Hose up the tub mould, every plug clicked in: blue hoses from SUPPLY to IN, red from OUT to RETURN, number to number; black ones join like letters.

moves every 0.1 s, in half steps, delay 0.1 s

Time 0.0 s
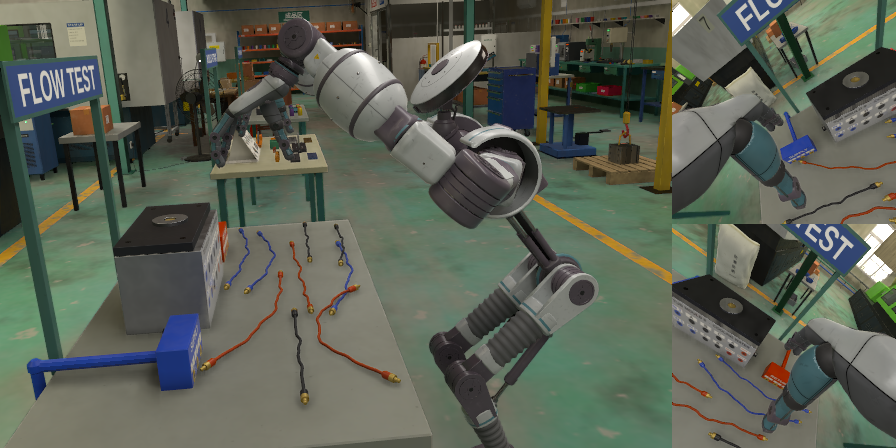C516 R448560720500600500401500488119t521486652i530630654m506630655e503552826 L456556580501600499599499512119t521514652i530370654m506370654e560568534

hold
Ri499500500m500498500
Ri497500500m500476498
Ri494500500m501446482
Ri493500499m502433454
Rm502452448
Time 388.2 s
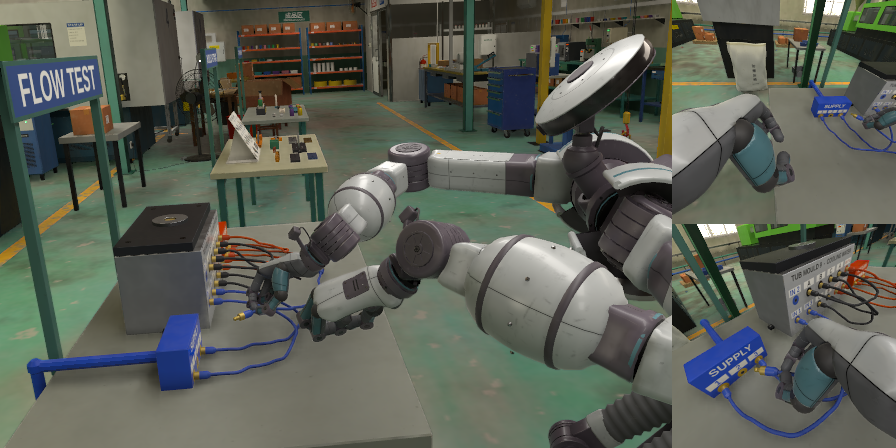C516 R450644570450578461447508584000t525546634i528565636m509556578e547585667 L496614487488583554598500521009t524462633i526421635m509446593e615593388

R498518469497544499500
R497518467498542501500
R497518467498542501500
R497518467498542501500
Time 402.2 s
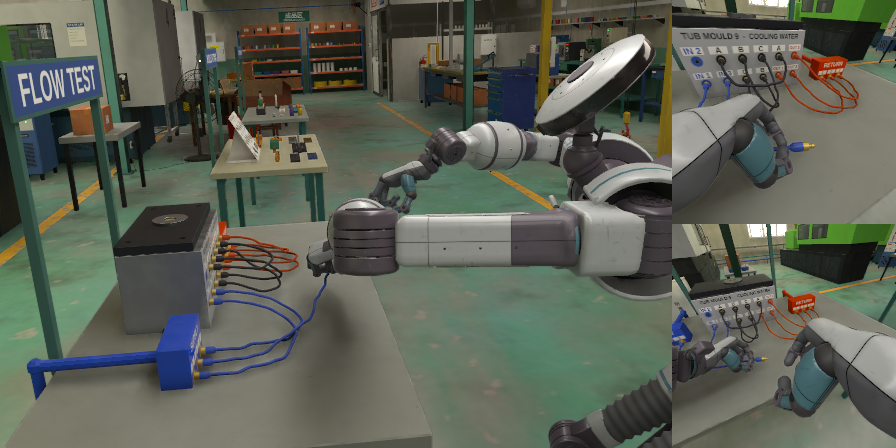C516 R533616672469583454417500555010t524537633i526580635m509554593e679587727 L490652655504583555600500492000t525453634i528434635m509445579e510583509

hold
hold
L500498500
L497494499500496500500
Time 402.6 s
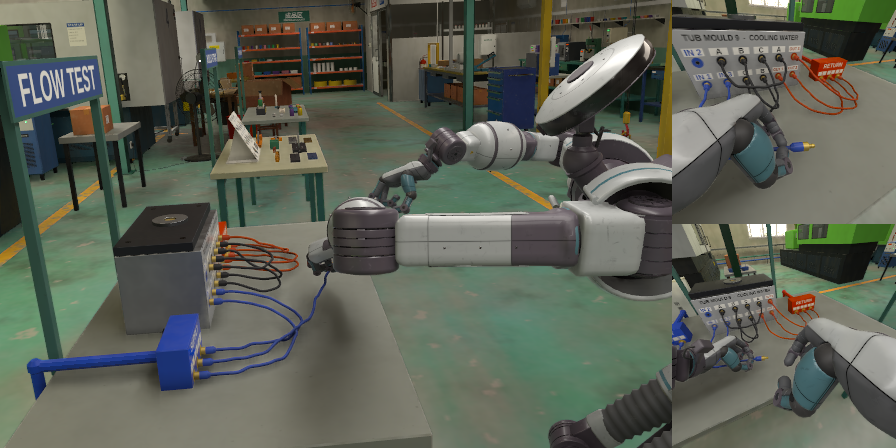C516 R533616672469583454417500555010t524537633i526580635m509554593e679587727 L490652655504583555600500492000t525453634i528434635m509444578e510583509

L496488495501490497500e501486502
L492478490501482496500e501486508
L487470487501474496500e501482510
L484462484502466493500
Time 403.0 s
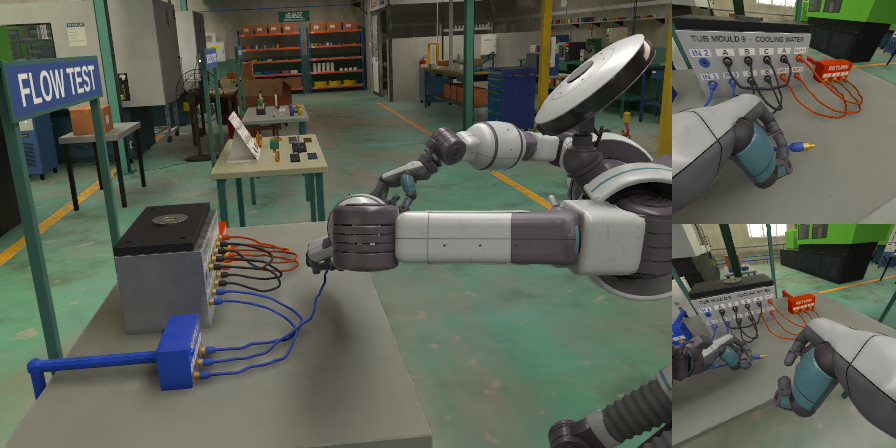C516 R533616672469583454417500555010t524537633i526580635m509554593e679587727 L489648654501583556600498501000t525453634i528434635m509444578e511580510

L482456483501462491500
L481454481501460491500
L481452481503460491500
L481452481504460492500
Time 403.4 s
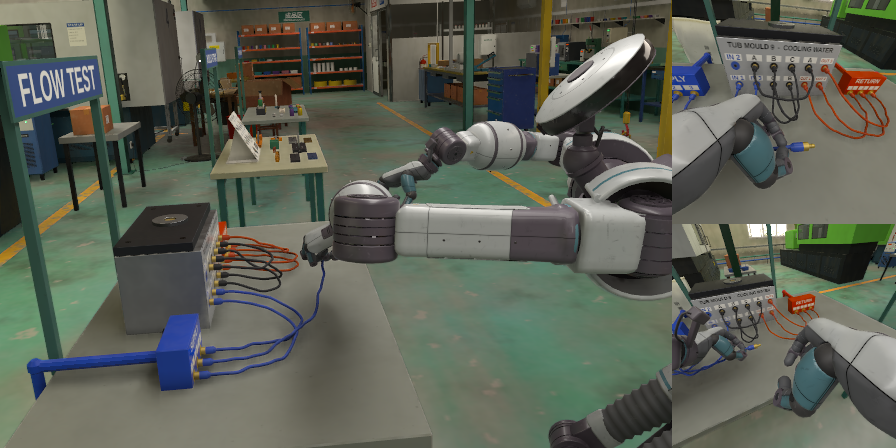C516 R533616672469583454417500555010t524537633i526580635m509554593e679587727 L485640650491582557596492526000t525453634i528434635m509444578e511576513

L481452481504460492500
L481454481504458492500
L479454482504458492500
L477460480504460492500
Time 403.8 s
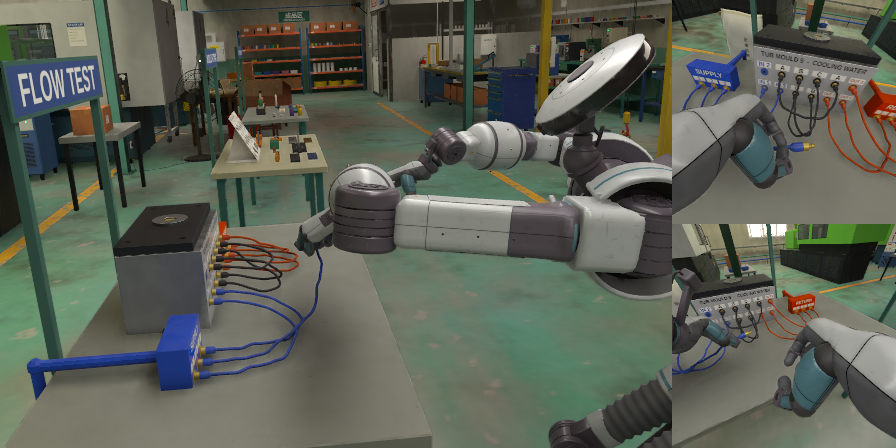C516 R533616672469583454417500555010t524537633i526580635m509554593e679587727 L480630646480581556584485552000t525453634i528434635m509444578e511573517

L473466475506460494500
L470478472506458494500
L467486469506458494500
L464494468507460496500
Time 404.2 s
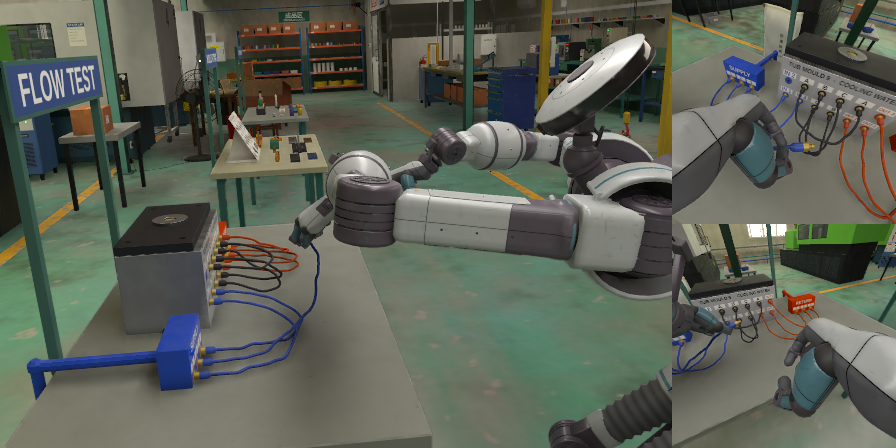C516 R533616672469583454417499555010t524537633i526580635m509554593e679587727 L474624641469579552566478572000t525453634i528434635m509444578e512572519

L461500466507460496500
L459500465509460497500
L459500465509458497500
L459500465509458497500
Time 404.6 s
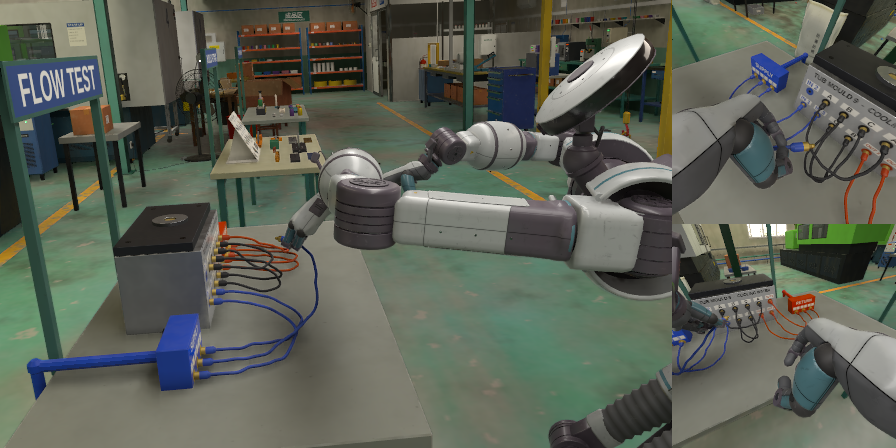C516 R533616672469583454417500555010t524537633i526580635m509554593e679587727 L466624634458577547543471586000t525453634i528434635m509444578e512574520

L461504466508460497500
L461506466508460499500
L461508466509460501500e502490512
L461508466509460501500e503476516
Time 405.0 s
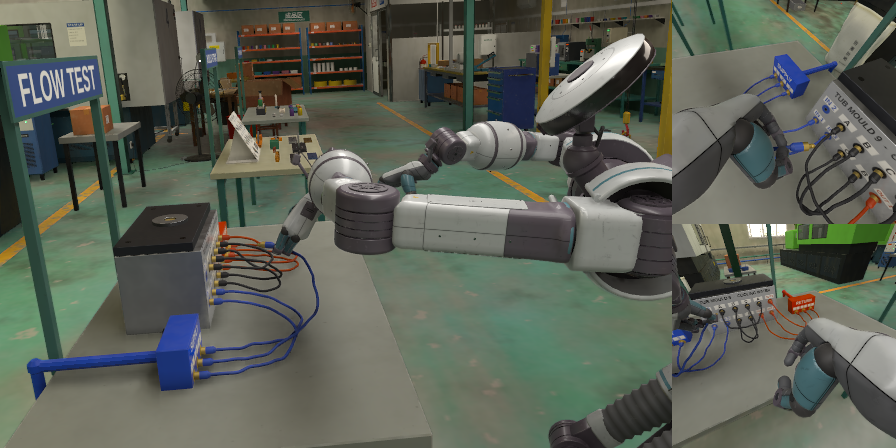C516 R533616672469583454417499555010t524537633i526580635m509554593e679587727 L459625627448576540520466592000t525453634i528434635m509444578e512576522

L462506468509460501500e503484516
L458514470508462499500
L453522472508468499500
L448532477506476500500
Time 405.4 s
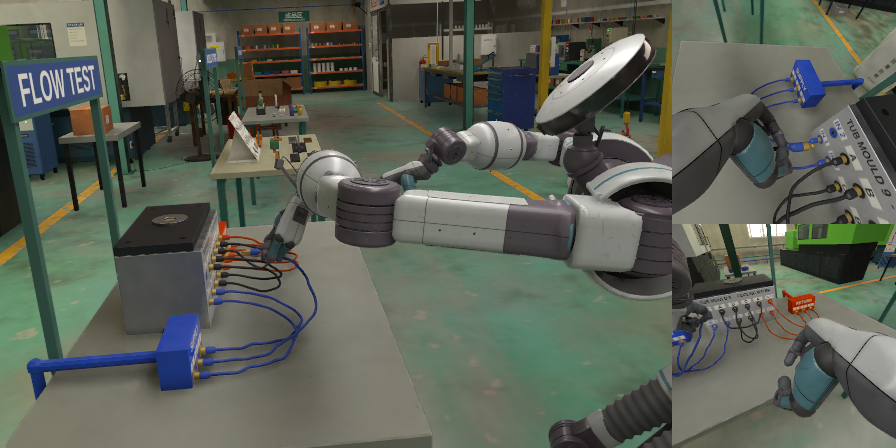C516 R533616672469583454417499555010t524537633i526580635m509554593e679587727 L449627620438573527492459591000t525453634i528434635m509444578e512576525

L448536484503484501500
L453536490501492502500
L458532495
L470522497
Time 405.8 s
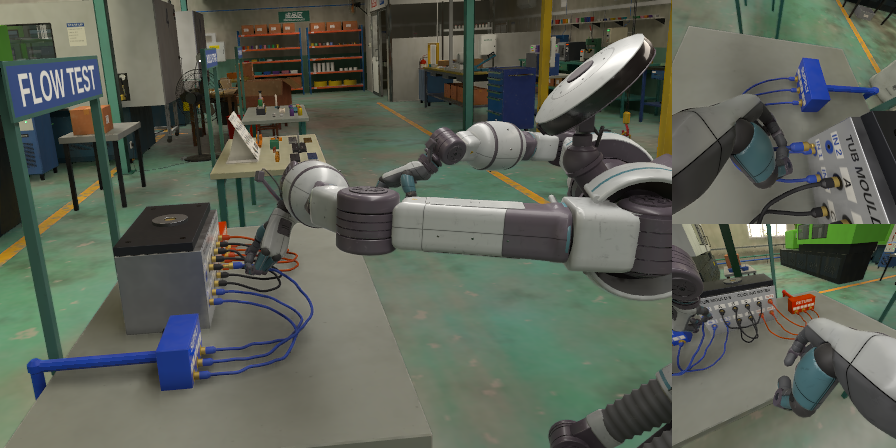C516 R533616672469583454417500555010t524537633i526580635m509554593e679587727 L439634616435573523483457589000t525453634i528434635m509444578e512580528

L482510497
L494502500
hold
hold
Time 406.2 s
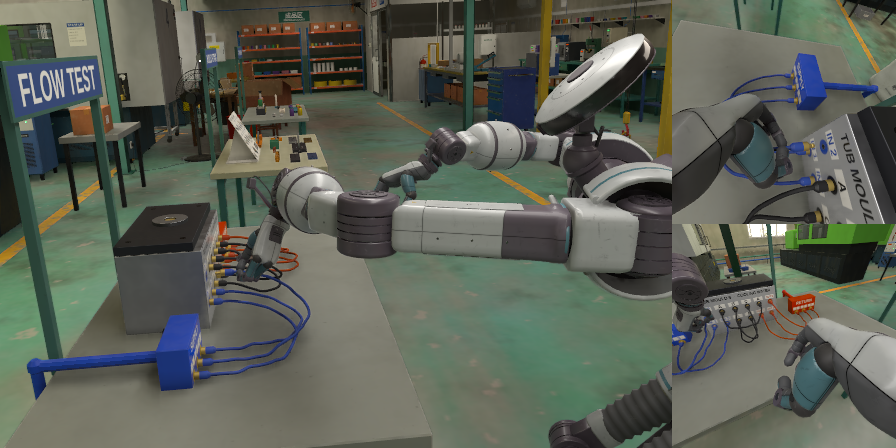C516 R533616672469583454417499555010t524537633i526580635m509554593e679587727 L435636616435572523484457589000t525453634i528434635m509444578e512581529

hold
hold
L494502500502500499500
L485504499502502499500
L478506499502504499500
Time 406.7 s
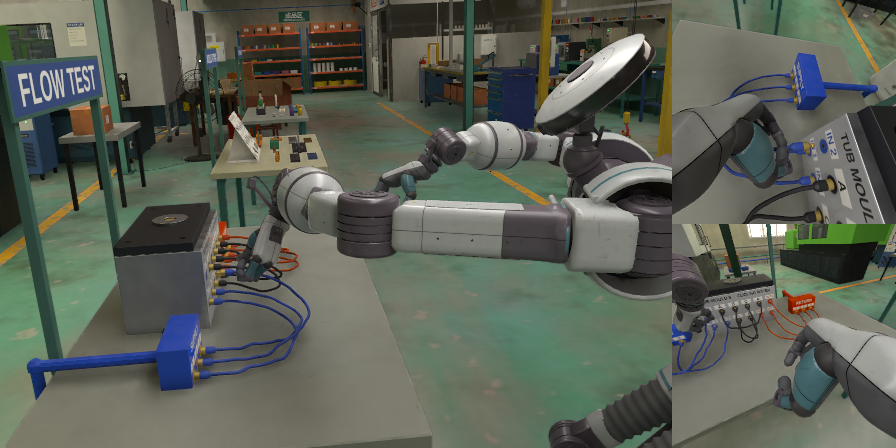C516 R533616672469583454417500555010t524537633i526580635m509554593e679587727 L435637616435572523484457589000t525453634i528434635m509444578e512581529

L476506497502504499500
L478504499
L483502499
L487500500
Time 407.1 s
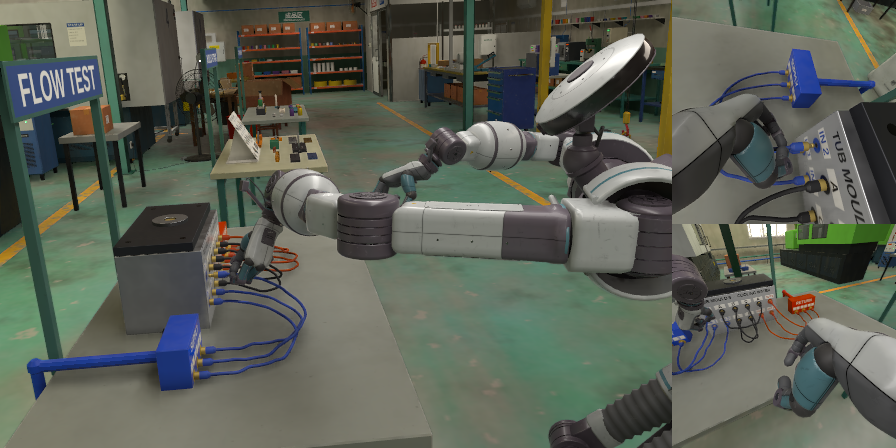C516 R533616672469583454417500555010t524537633i526580635m509554593e679587727 L430638616436572525485456589000t525453634i528434635m509444578e513582529

L491500499
hold
hold
hold
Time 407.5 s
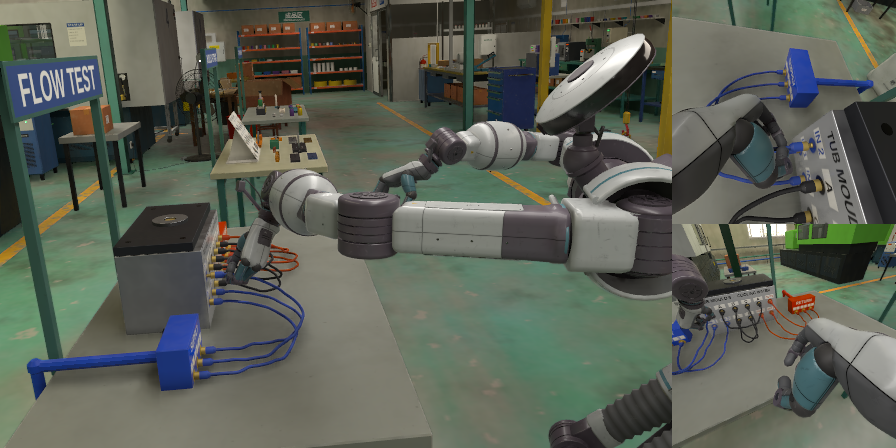C516 R533616672469583454417499555010t524537633i526580635m509554593e679587727 L429638616436572525485456589000t525453634i528434635m509444578e513582530

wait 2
L496500499
L491500499
L487500498
L482500497
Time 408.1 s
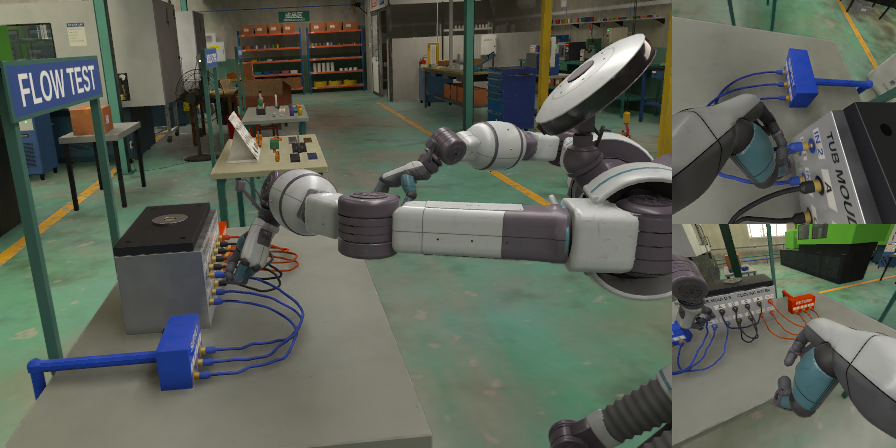C516 R533616672469583454417499555010t524537633i526580635m509554593e679587727 L428637616436572525485456589000t525453634i528434635m509444578e513582530

L478500497
L478500497
L477502495
L477502495
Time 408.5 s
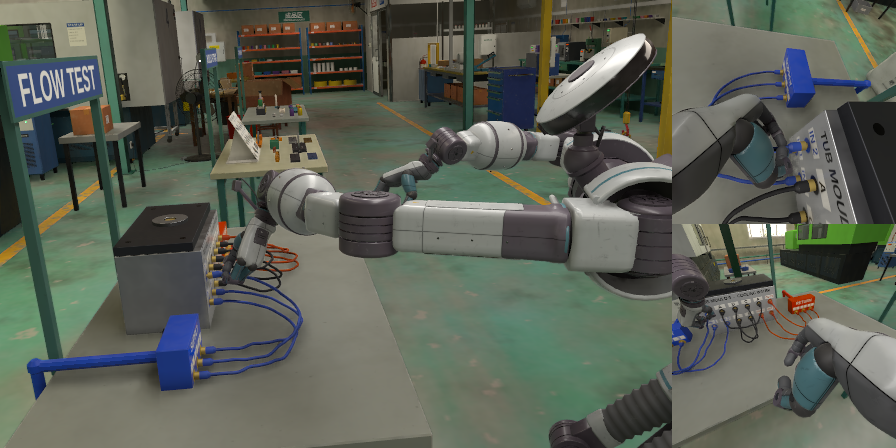C516 R533616672469583454417499555010t524537633i526580635m509554593e679587727 L427637616436572525486456589000t525453633i528434635m509444578e513582531

hold
hold
hold
L484502495
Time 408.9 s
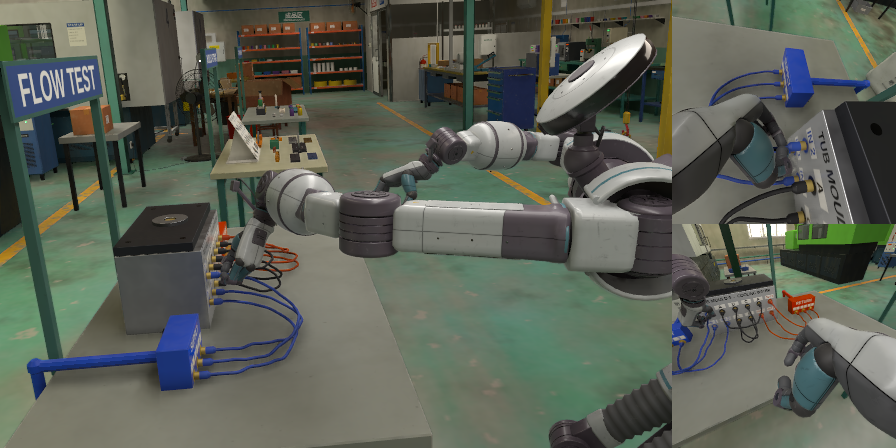C516 R533616672469583454417499555010t524537633i526580635m509554593e679587727 L426637616436572525486456589000t525453633i528434635m509444578e513582532

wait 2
L490502495
L494502496
L499502496
L503500497
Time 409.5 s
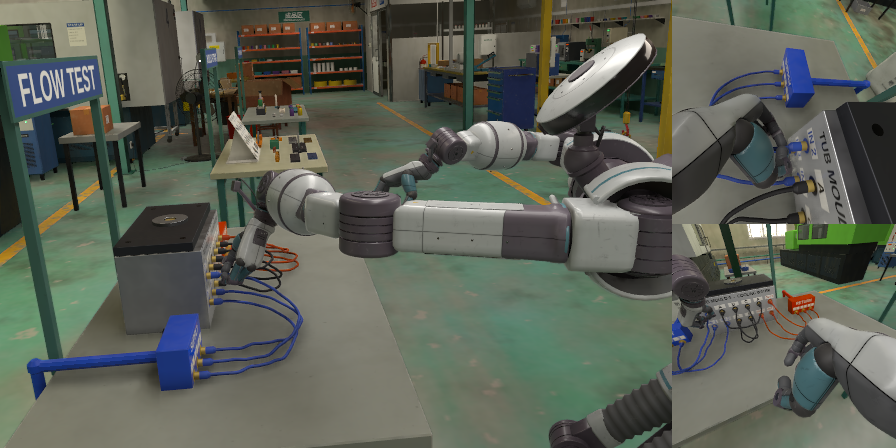C516 R533616672469583454417499555010t524537633i526580635m509554593e679587727 L426637616435572525486456589000t525453633i528434635m509444578e513582531

L501500497
hold
hold
hold
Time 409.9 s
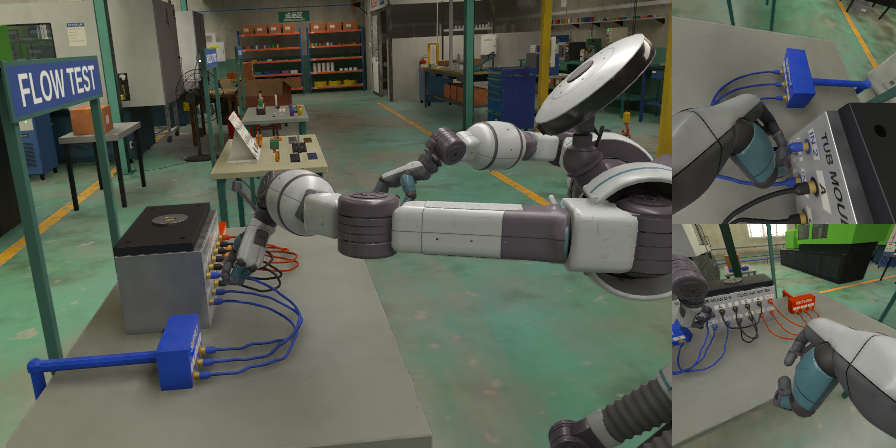C516 R533616672469583454417500555010t524537633i526580635m509554593e678587727 L427637615436572525485456589000t525453633i528434635m509444578e513582531

hold
Lt502484491i503515491
L497500499t501490494i502509494m500501503
Lt500501498i500496498m500502509
Lt499509500i498488500m500501509
L503494497t499511500i497487500m500500508
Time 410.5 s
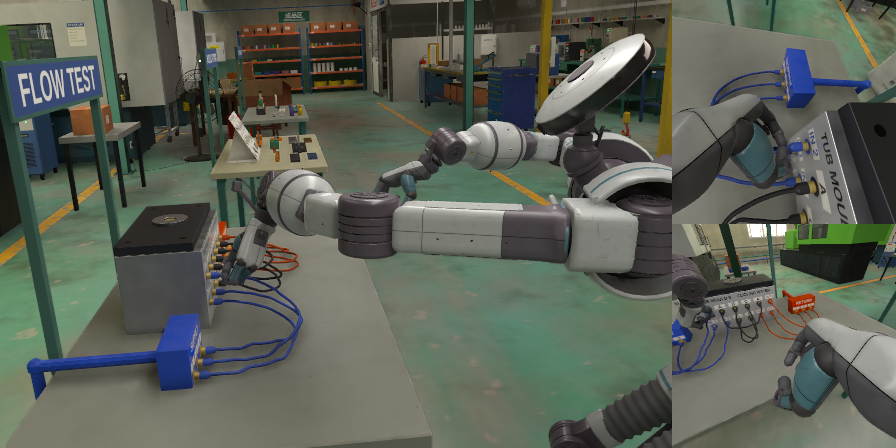C516 R533616672469583454417500555010t524537633i526580635m509554593e679587727 L426637615436572525485456589000t524455632i528429634m509446586e513582531

L513486494500502500500t500510501i498490501m500500507
L527474485500504500500t500504500i499496500
L542466473497508499500
L556458458495514497500t500499500i500501500
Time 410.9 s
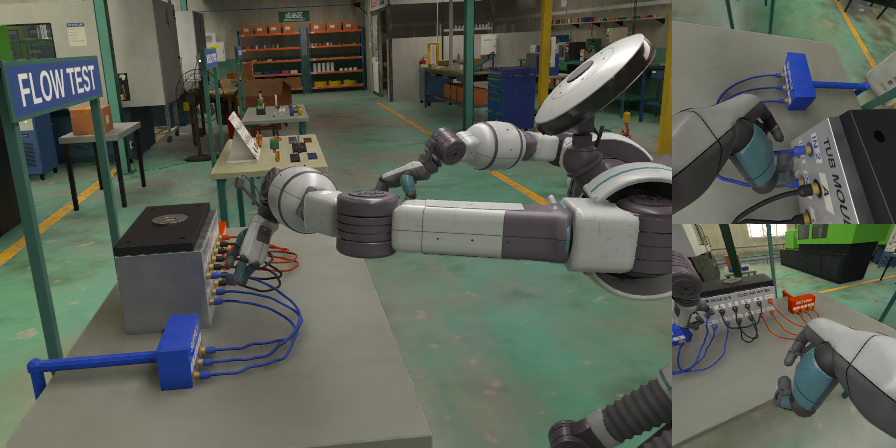C516 R533616672469583454417500555010t524537633i526580635m509554593e679587727 L431633613436572527488456589011t524464633i526420635m509446593e512579524

L566454446493522498500
L572454432491528499500
L570460420491532497500
L565470409489534497500
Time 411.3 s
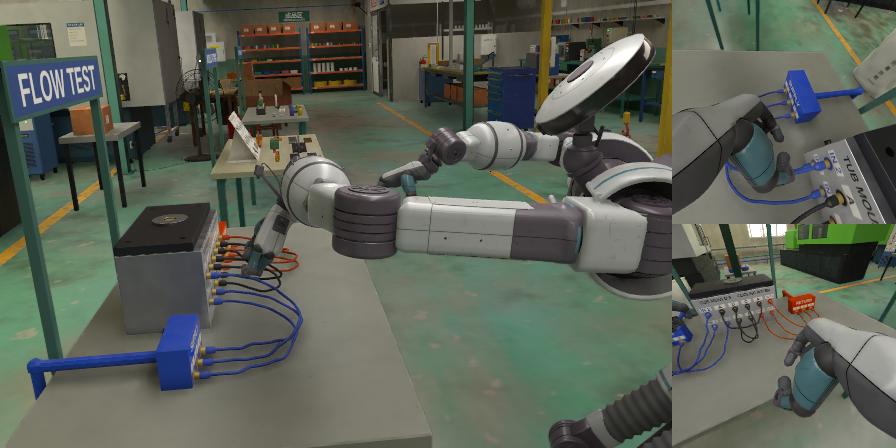C516 R533616672469583454417500555010t524537633i526580635m509554593e679587727 L445624600442574533504461592010t524463633i526421635m509446593e511572502

L558478403489534497500
L552488396489534499500
L544490393489532499500
L542494387489532499500e542488362
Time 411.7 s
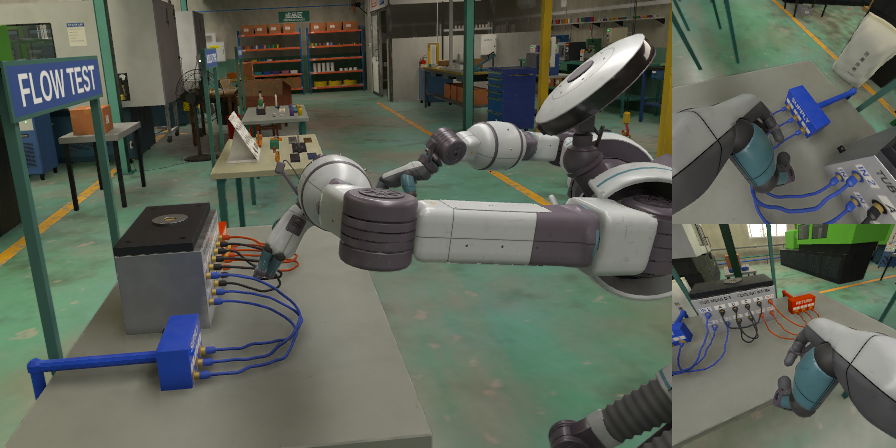C516 R533616672469583454417500555010t524537633i526580635m509554593e679587727 L455621581450576540525468591010t524463633i526421635m509446593e516569475

L543492389489534499500e553488362
L543492389490534501500e561496362
L544496391490534501500e570500367
L540490392491534503500
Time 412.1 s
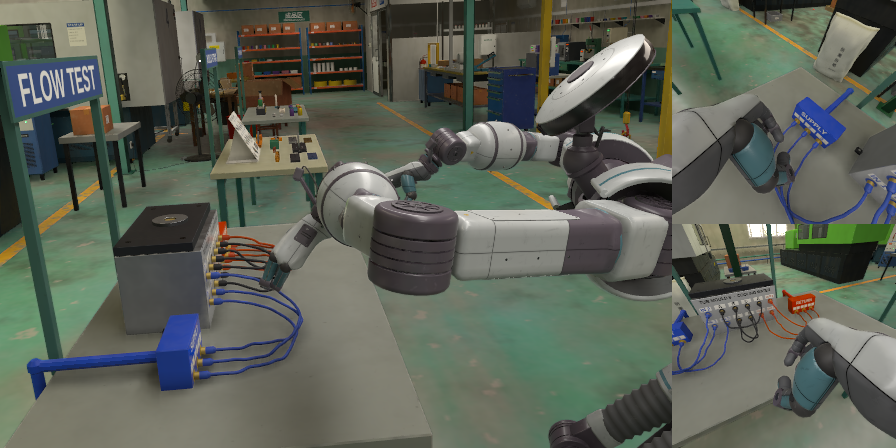C516 R533616672469583454417499555010t524537633i526580635m509554593e679587727 L464619559459579546546475585010t524463633i526421635m509446593e528568448

L542494391492532503500
L542492391492532503500
L542492391493534504500
L542492391491534505500e619526382
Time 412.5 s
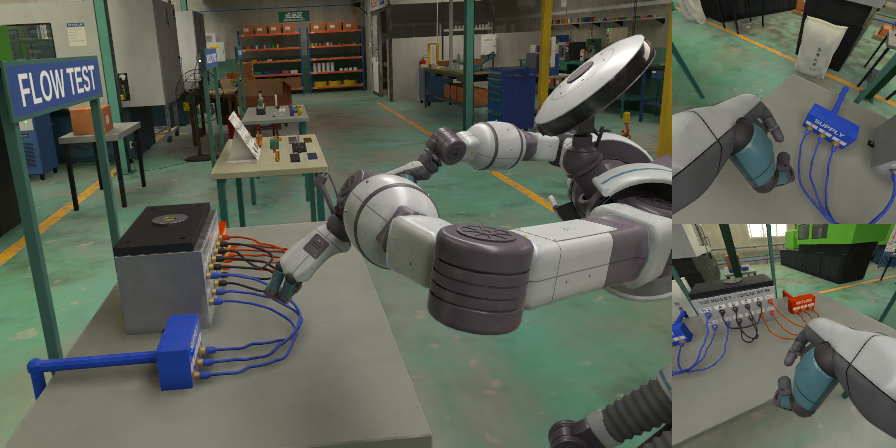C516 R533616672469583454417499555010t524537633i526580635m509554593e679587727 L472617537467581549565482573010t524463633i526421635m509446593e547572422

L542494391493534504500e628528392
L542494393494532506500e637530400
L542496393494532506500
L542492393494534508500
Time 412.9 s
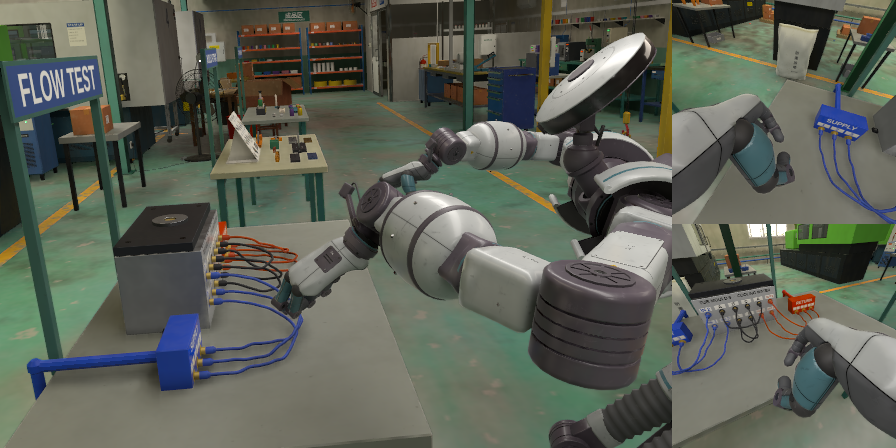C516 R533616672469583454417500555010t524537633i526580635m509554593e679587727 L481616515475582551581489557010t524463633i526421635m509446593e573578402

L540490392496534508500
L542494391496534508500
L541492394496532508500
L537492403496530508500e628542474
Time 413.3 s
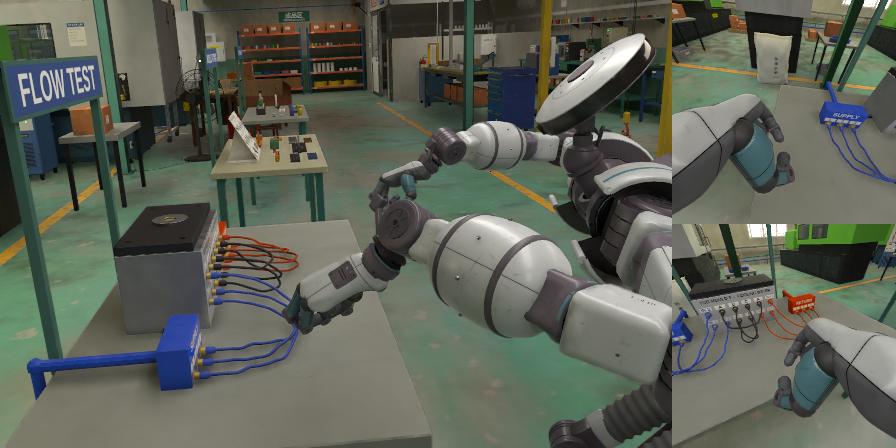C516 R533616672469583454417499555010t524537633i526580635m509554593e679587727 L490615493482583553593496538010t524463633i526421635m509446593e603586390

L532494418496526508500
L523496442497520505500
L515498461499512503500
L506500481500506500500
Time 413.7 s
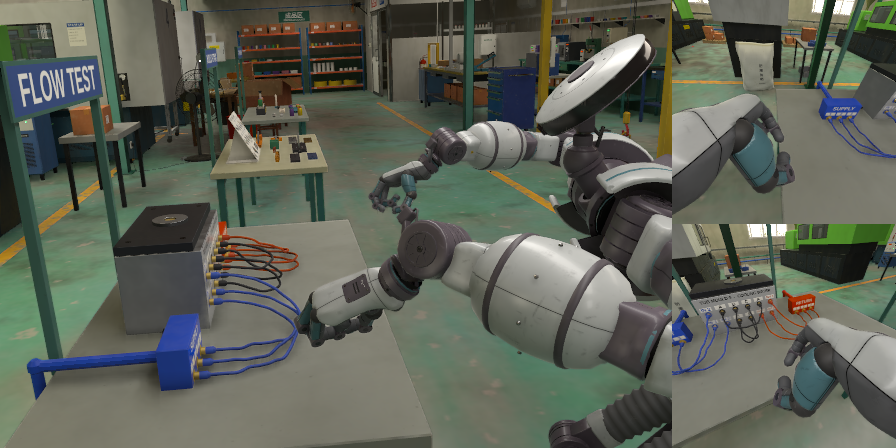C516 R533616672469583454417499555010t524537633i526580635m509554593e679587727 L495614480486583554597500524010t524463633i526421635m509446593e619592388

hold
hold
hold
hold
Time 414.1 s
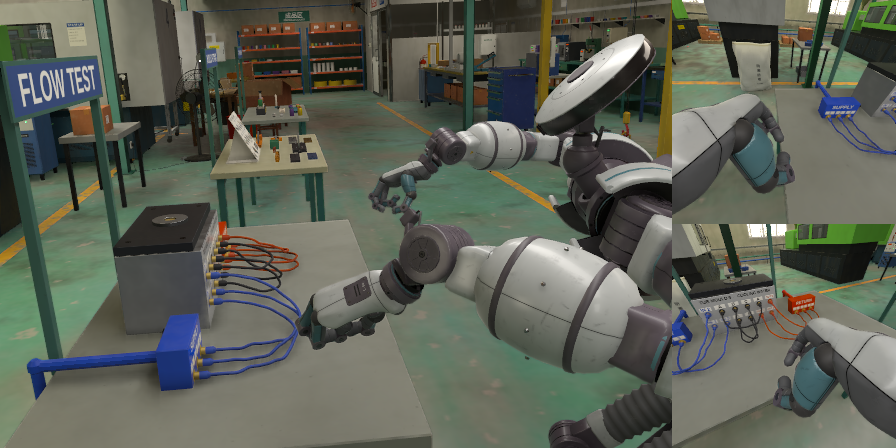C516 R533616672469583454417500555010t524537633i526580635m509554593e679587727 L495614479487583554597500523010t524463633i526421635m509446593e620592388

hold
hold
hold
hold
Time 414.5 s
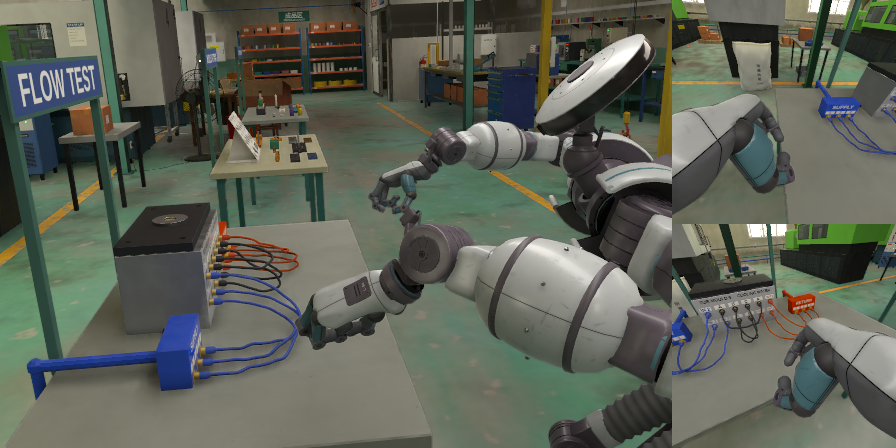C516 R533616672469583454417500555010t524537633i526580635m509554593e679587727 L495614479487583554597500523010t524463633i526421635m509446593e620592388

hold
hold
hold
hold
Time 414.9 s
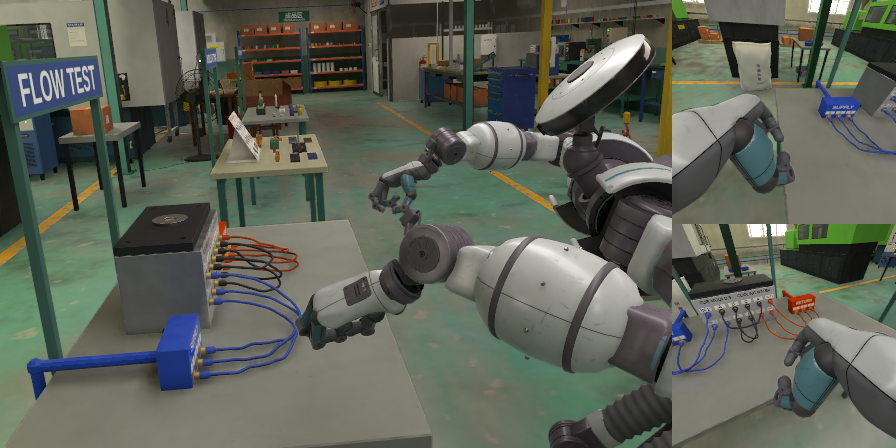C516 R533616672469583454417500555010t524537633i526580635m509554593e679587727 L495614479487583554597500523010t524463633i526421635m509446593e620592388

done
